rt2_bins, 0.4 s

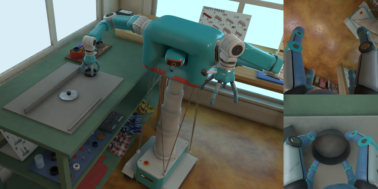R 225 -528 32, 0 -1 -100, 57 82 0, 78, tips 0 -46 123, 46 0 123, 0 45 123, -45 0 123. L 422 370 367, 1 0 -100, 1 -100 0, 126, tips 0 73 123, 73 0 123, 0 -73 123, -73 0 123. Base. Camera 1371 576 987, -70 -42 -58, -56 83 7

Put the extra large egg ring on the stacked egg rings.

0 125 126 155 128 128 128 128 128 128 128 128 128 128 128 128 128 128 128 128 128 128 128 128 128 128 0 128 128 128 128 128 128 128 128 128 128 128 128 128 128 128
